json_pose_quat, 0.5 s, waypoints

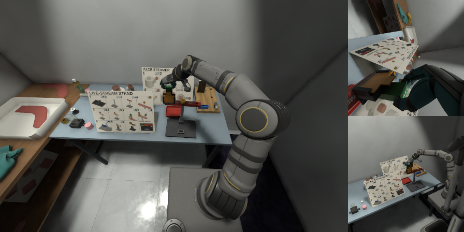R 547 211 1133, 47 -2 -88, 3 100 0, 31, tips 13 17 104, 20 61 105, 6 61 105. Base. Head 2 52. Camera 15 162 1543, 62 2 -78, 4 -100 0
{"arm": {"position": [0.547, 0.211, 1.133], "rotation": [0.244, 0.014, 0.970, -0.005], "gripper": 0.031, "thumb": [0.013, 0.017, 0.104], "index": [0.020, 0.061, 0.105], "middle": [0.006, 0.061, 0.105]}, "base": [0.000, 0.000, 0.000], "head": [0.039, 0.900]}

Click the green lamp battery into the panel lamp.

{"arm": {"position": [0.548, 0.212, 1.127], "rotation": [0.244, 0.015, 0.970, -0.002], "gripper": 0.017, "thumb": [0.014, 0.031, 0.102], "index": [0.019, 0.055, 0.104], "middle": [0.005, 0.054, 0.103]}, "head": [0.037, 0.897]}
